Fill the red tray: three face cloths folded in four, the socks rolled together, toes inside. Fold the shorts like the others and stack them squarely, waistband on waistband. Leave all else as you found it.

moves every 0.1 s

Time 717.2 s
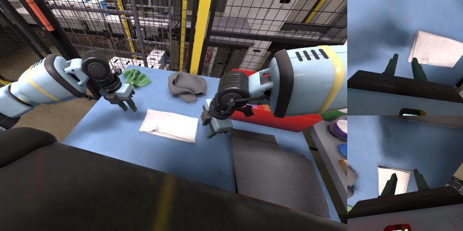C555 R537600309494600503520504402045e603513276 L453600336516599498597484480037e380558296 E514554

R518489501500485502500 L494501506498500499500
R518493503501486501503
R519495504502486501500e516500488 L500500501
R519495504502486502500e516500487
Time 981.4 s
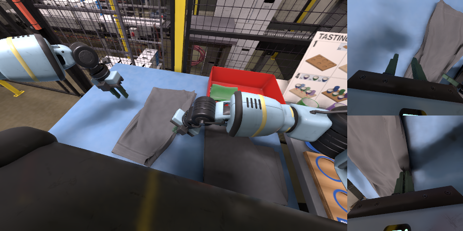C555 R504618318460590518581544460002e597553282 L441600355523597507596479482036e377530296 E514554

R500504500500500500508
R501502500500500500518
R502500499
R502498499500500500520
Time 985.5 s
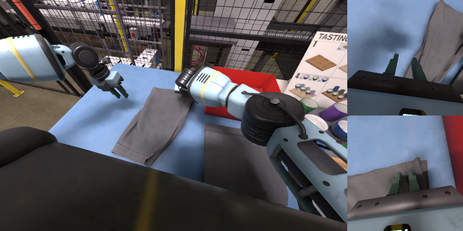C555 R522620381511586551598500479023e556552290 L441600355523597507596479482036e377530296 E514554

R500501500500500500495
hold
hold
hold
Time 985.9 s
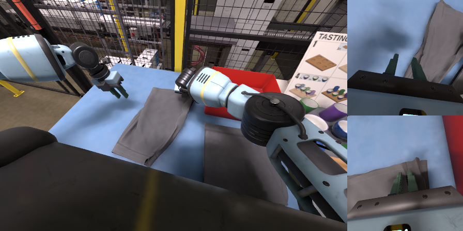C555 R522620381511586551598500479014e556552290 L441600355523597507596479482036e377530296 E514554

R500500500500500500493
R500500500500500500493
R500500500500500500505
hold
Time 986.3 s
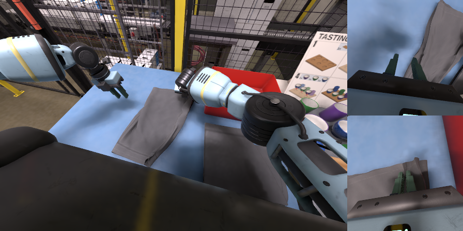C555 R522620381511586551598500479008e556552290 L441600355523597507596479482036e377530296 E514554

R500500500500500500495
hold
hold
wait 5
R501496500
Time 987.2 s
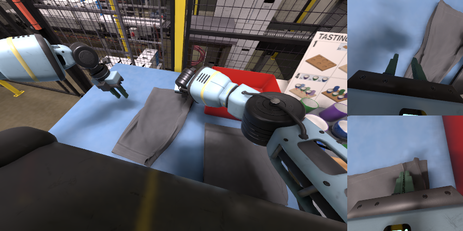C555 R522620381511586551598500479003e556552290 L441600355523597507596479482036e377530296 E514554

R502492500
R503490500
R504490499
R506494499499501498500
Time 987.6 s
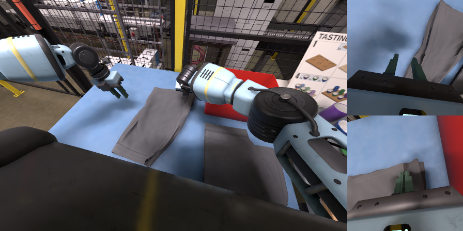C555 R523616380511586551598500479003e559549291 L441600355523597507596479482036e377530296 E514554

R507500499499501496500
R508502499499501495500
R509502498500502495500
R509502498500502495500
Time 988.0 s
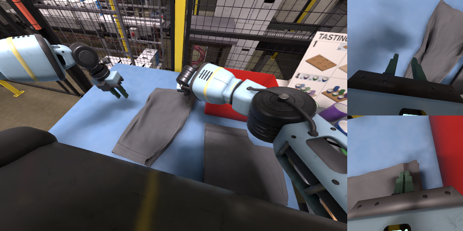C555 R527617380518585549597492477003e558549291 L441600355523597507596479482036e377530296 E514554

R509502499499501495500
R508501499499501495500
R508501498499502495500
R505501499500501497500
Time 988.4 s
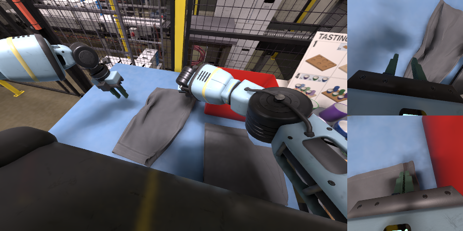C555 R530617379525584548596485475003e557549291 L441600355523597507596479482036e377530296 E514554

hold
R501500500
hold
L502501500500500499500
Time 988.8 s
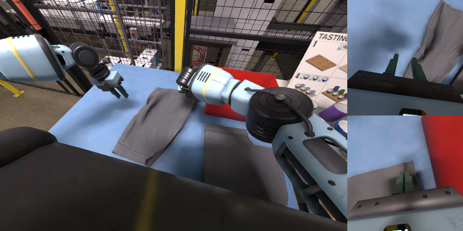C555 R531617379525584548596485475003e557549291 L441600355523597507596478482036e377530296 E514554

L511506499498501498500
L520512498496502496500
L525515499496503496500e515500515
L525515499496503495503e516499515
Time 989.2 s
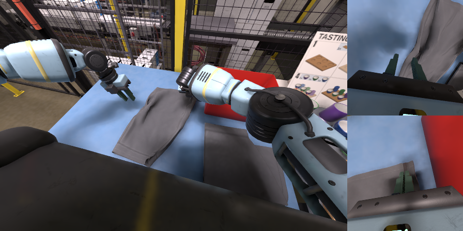C555 R531617379525584548596485475003e557549291 L450605355528596501594472480036e382531300 E514554

L525515498496503495500e517500515
L524515498496503495500e518500515
L524515498496503496500e519501515
L523515498496503496500e519501514
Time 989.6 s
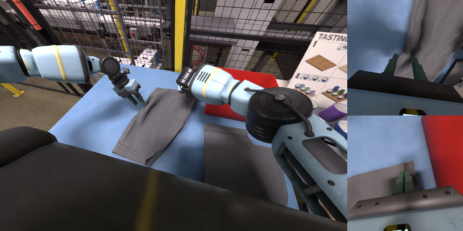C555 R531618379525584548596485475003e557549291 L461612354535594493591465477039e390531307 E514554

L514515499e514501510
L504514500499500499500e506502504
L500515500
L500513501
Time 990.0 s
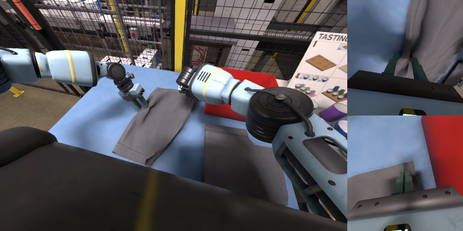C555 R531617379525584548596485475003e557549291 L463619354536593491590462478039e394532310 E514554

L500509500
hold
hold
hold
L500500500500500500492
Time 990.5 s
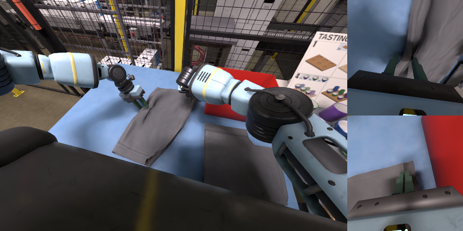C555 R531617379525584548596485475003e557549291 L463620354536593491590462478039e394533310 E514554

L500501500500500500484
hold
L501501500500500500490
L501501500500500500490
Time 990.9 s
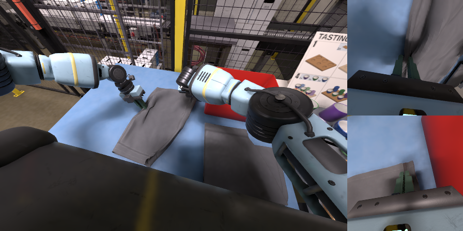C555 R531617379525584548596485475003e557549291 L463620354536593491590462477014e395533310 E514554

L501501500500500500493
L500502500500500500493
hold
L501502500
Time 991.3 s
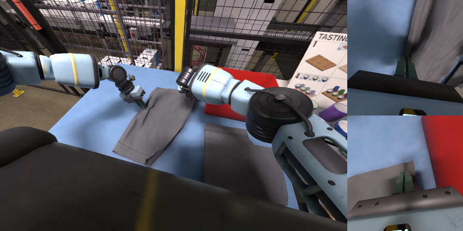C555 R531617379525584548596485475003e557549291 L463621354536593491590462477006e395534310 E514554

hold
hold
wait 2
L497500500
L494499501
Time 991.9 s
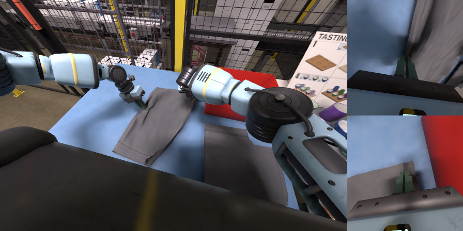C555 R531617379525584548596485475003e557549291 L463621354537593491590462477006e394534310 E514554

L492498502
L492497502e497496498
R500500500 L491498502e498493498
L491499502e498494498
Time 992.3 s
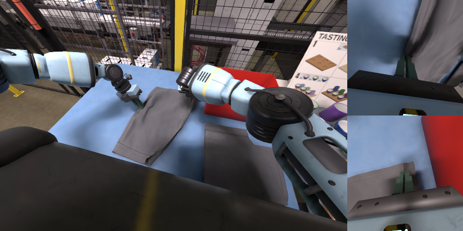C555 R531617379525584548596485475003e557549291 L459620354537593491590462477005e393532309 E514554

L491499503
L490500503
L490499503
L492500502
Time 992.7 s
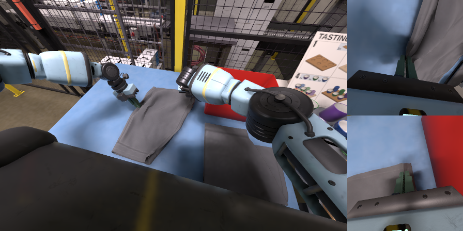C555 R531617379525584548596485475003e557549291 L455619355537593491590462478005e392532308 E514554

L495500501
hold
hold
hold
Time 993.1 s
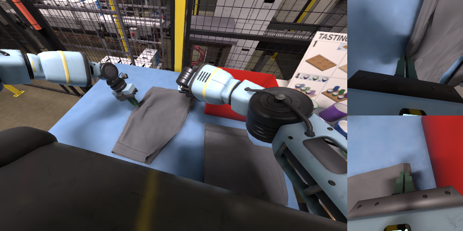C555 R531617379525584548596485475003e557549291 L454619356537593491590462478005e391532308 E514554

hold
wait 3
R500502500 L498501501499500496500
R500505500 L497502501498500491500
R500506500 L495503501498500489500e492511495
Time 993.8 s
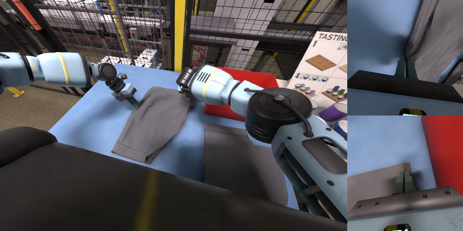C555 R531618379525584548596485475003e557549291 L454620356543590489587456478005e389534307 E514554

R500505500500500500510 L496502501498500490505e495506496
R501503500500500500507 L497501501499500494500e497505498
R502501500500500500513 L497499501499500498514
R501500499 L498499500
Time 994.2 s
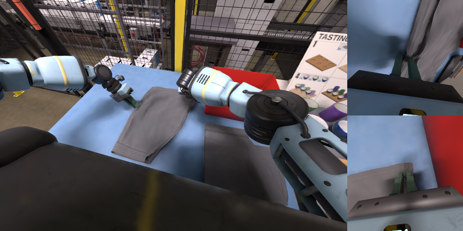C555 R531620379525584548596485475016e557550291 L452620356551585487582447479020e388537306 E514554

R501499500 L498498501
hold
R500499499 L499499500
R500493497 L495494501
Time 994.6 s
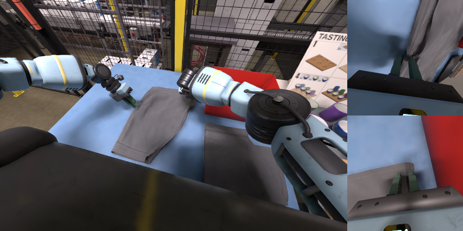C555 R531619379525584548596485475018e558550291 L452620356551585487582447479020e388536305 E514554

R501486496 L491488501500500500504
R500483496500500500503 L489486501
R499483495499500500504 L489485501501500500504
R496481490498500500500 L490482497502500502500
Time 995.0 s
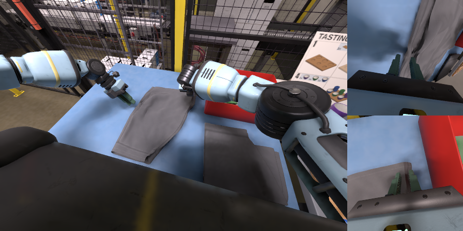C555 R531613377525584548596485475022e562545291 L447614357551585487582447479027e384534303 E514554

R493477484497500501500 L490478494503499503500
R492476481497500502500 L490476492504499504500
R491477481497500502504 L490476491504499505504
R491477482496500502500 L490476492504499505500
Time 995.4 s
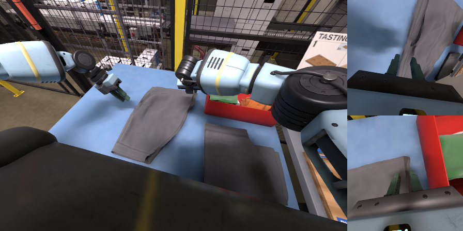C555 R528603369523586545596486476026e567536292 L443604354546589493586454478031e378528296 E514554

R492478484496500502500 L491478493504500504500
R496486490 L494487495502500503500
hold
L500500500500500500500
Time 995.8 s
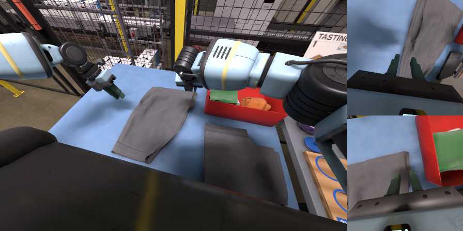C555 R526596365522588542596487476026e570532291 L440598352542591497588459476031e375526292 E514554

hold
R499500500
B499503500
B497507500
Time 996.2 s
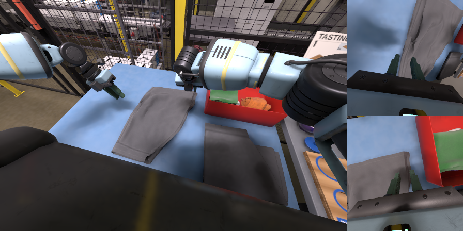C555 R525596365522588542596487476026e569532291 L440597352542591497588459476031e374526292 E514554

B494512500
B492517500
B490522500
B489526500
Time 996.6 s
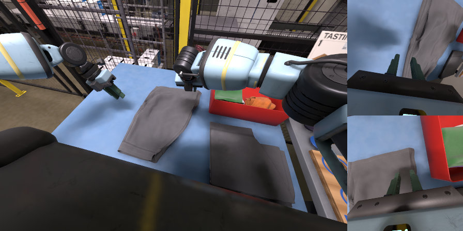C555 R525596365522588542596487476026e569532291 L440597352542591497588459476031e374526292 E514554

B488529500
B486532500
L500500500 B485534500
B484535500
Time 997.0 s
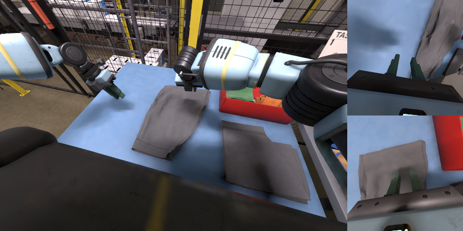C555 R526596365522588542596487476026e569532291 L440597352542591497588458476031e375526292 E514554

B484536500
B484536500
B484535500
B485534500
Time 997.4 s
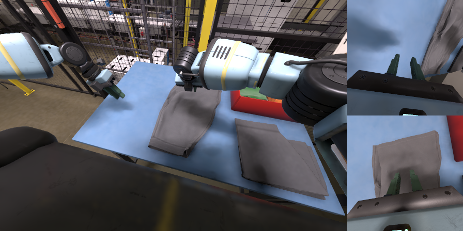C555 R526596365522588542596487476026e570532291 L440598352542591497588458476031e375526292 E514554

B486532500
B487529500
B489526500
B491522500
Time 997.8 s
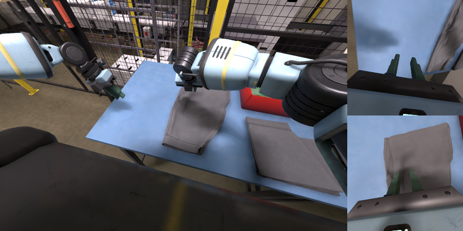C555 R526596365522588542596487476026e570532291 L440598352542591497588458476031e375526292 E514554

B492517500
B494513500
B496508500
hold
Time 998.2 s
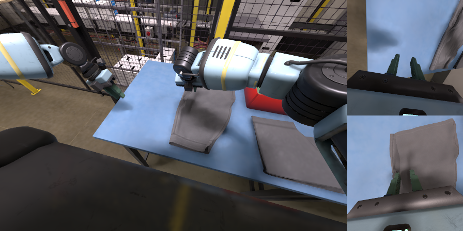C555 R526596365522588542596487476026e570532291 L440598352542591497588458476031e375526292 E514554

hold
hold
R506500486498504505503
R511500471496508511506
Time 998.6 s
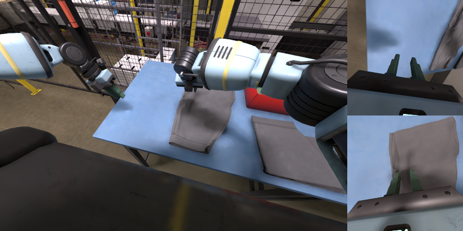C555 R526597362520589540596490474029e572532291 L440598352542591497588458476031e375526292 E514554

R514499466496509513500
R515500466496509513500
R514500466495509513500
R513501466495509513505
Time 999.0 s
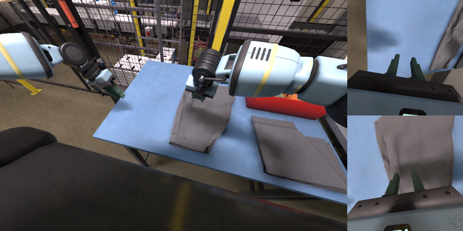C555 R533596348507594533592506462032e591531286 L440597352542591497588458476031e375526292 E514554

R513500466495509512500
R514501466495509512503
R514500466496509513500
R513501465495509512503
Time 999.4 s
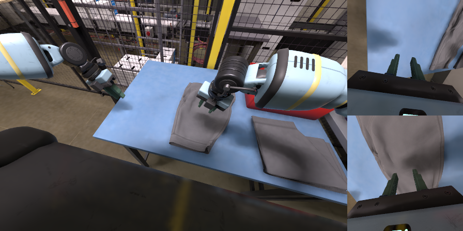C555 R538596333493596527583521449040e607534277 L440598352542591497588458476031e375526292 E514554

R507504462495510510500
R500508460496512507503
R497510458496512505500e514504488
R498510457495512505503e513504488
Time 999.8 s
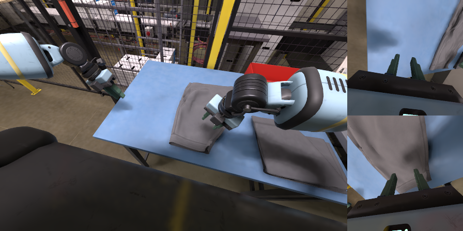C555 R540599315485596523570527434046e617536270 L440598352542591497588458476031e375526292 E514554

R498509458495512505500e513507488
R498510458496512505503e512510488
R498510458496512505500e512509488
R498509460496511505500
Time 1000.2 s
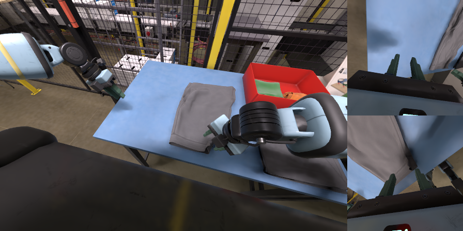C555 R539604296482596520554527421052e622540265 L440598352542591497588458476031e375526292 E514554

R498505476497507503500
R499502493
hold
R500500500
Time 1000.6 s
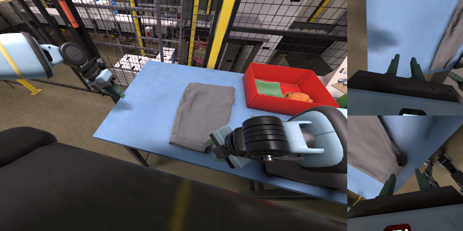C555 R538605290480596519549527417052e624542263 L440597352542591497588458476031e375526292 E514554

hold
hold
L498500500
L496499499
